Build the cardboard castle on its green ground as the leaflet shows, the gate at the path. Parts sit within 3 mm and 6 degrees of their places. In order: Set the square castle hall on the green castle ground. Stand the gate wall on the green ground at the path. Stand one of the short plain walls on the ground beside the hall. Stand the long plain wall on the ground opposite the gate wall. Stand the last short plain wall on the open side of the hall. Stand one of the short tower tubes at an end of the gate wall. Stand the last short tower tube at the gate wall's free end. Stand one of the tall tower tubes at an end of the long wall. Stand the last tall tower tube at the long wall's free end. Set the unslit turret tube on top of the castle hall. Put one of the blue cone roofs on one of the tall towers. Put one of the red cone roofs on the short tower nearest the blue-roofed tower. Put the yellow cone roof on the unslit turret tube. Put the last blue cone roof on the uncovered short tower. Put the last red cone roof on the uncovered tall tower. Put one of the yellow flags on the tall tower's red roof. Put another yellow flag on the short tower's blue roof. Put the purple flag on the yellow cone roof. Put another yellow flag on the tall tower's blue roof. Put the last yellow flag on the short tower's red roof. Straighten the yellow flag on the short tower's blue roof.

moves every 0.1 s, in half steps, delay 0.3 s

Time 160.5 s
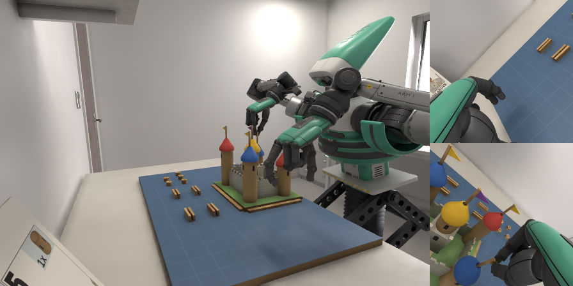C510 R537530491484599506405486470000t515537625i517551625m506543571r491541563l479539556e554491580 L541543386500600500598500519070t515496624i524411625m506410626r490460566l478461560e643517365

R466470523497500493500t500483500i499519499l500500502e516504529
R437486543495500486500t500483501i500516501m500500502r499499502e520528551
R418504559493500483500t500482500i500515500e521544557
R417514561493500483500t500488500e520544551
R436518545494500488500i500507500
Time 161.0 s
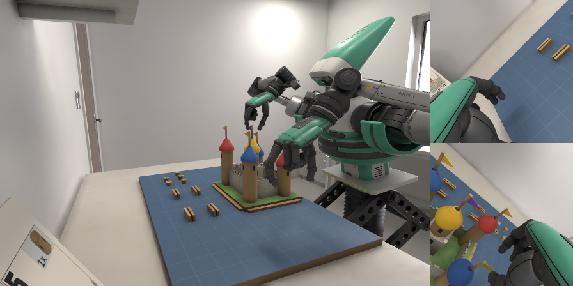C510 R534525492486599505405488470023t515521624i515574625m506543573r491541564l478539558e556491582 L541543386500600500598500519070t515496624i524411625m506410626r490460566l478461560e643517365

R461516526495502494500
R483510513
R495502504500500500500
hold
hold
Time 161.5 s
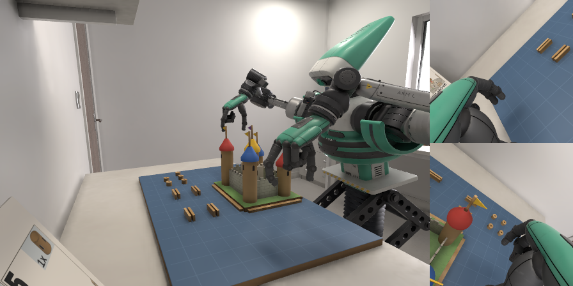C510 R516528505499600499404499471047t515504624i515589625m506543574r490540566l478539559e560500593 L541543386500600500598500519070t515496624i524411625m506410626r490460566l478461560e643516365

hold
hold
hold
hold
hold
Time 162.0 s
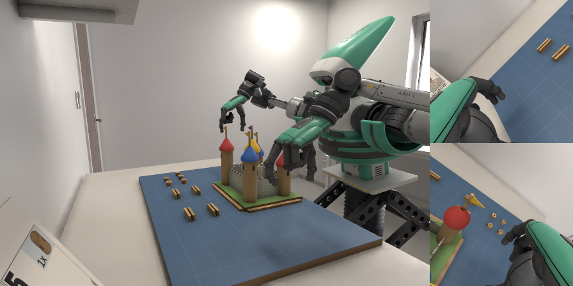C510 R516528505499600499404499471047t515504624i515590625m506543574r490540566l478539559e560501594 L541543386500600500598500519070t515496624i524411625m506410626r490460566l478461560e643516365

hold
hold
hold
hold
hold
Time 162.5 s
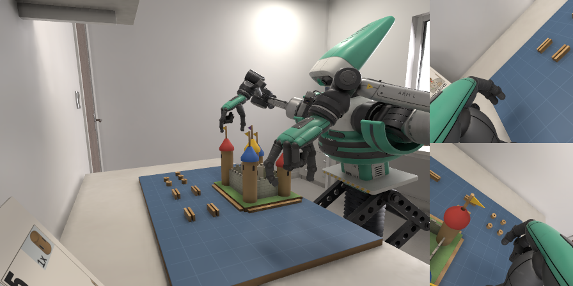C510 R516528505499600499404499471047t515504624i515590625m506543574r490540566l478539559e560500594 L541543386500600500598500519070t515496624i524411625m506410626r490460566l478461560e643516365

done
